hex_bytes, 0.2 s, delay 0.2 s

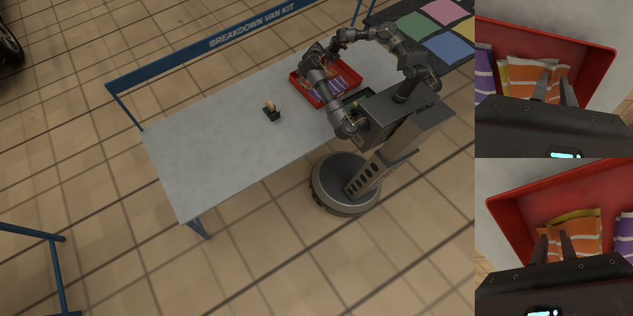R 532 1361 1417, -7 99 12, 49 14 -86, 24. L 340 1364 1306, -7 99 12, -49 -14 86, 24. Base. Camera 1407, -8 89 45, 100 9 0

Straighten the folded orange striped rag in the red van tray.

801801815800800800C7D7FD7FD814800800800C8D800800800
